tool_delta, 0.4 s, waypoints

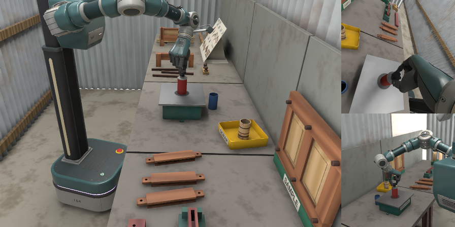R 56 444 1178, 1 100 -1, -41 0 -91, 11, tips 16 29 124, 16 64 125, 7 45 62, -10 43 56, -22 42 51. Base. Camera 634, 1 48 87, 100 -1 0

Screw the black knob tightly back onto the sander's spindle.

R500499500500499498502t500498500i500502500m500500500r500500500l500500500
